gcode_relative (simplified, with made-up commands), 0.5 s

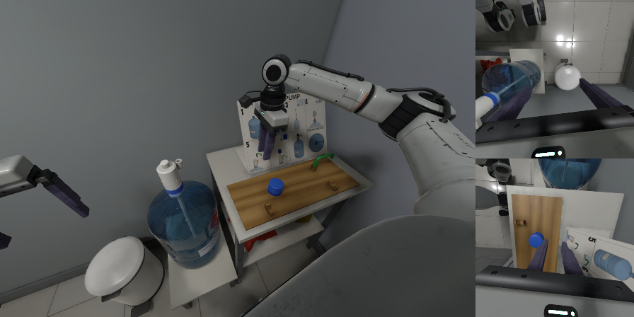R 472 -338 151, 1 1 -100, 97 -23 0, 34. L 504 248 155, 0 0 -100, 0 100 0, 128. Base. Head -30 41. Camera 143 -42 502, 65 -37 -66, -50 -87 0

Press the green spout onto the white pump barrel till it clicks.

T1 G91 G1 X-39.1 Y-135.5 Z-18.2 A-0.5 B0.1 C2.9 S34.4
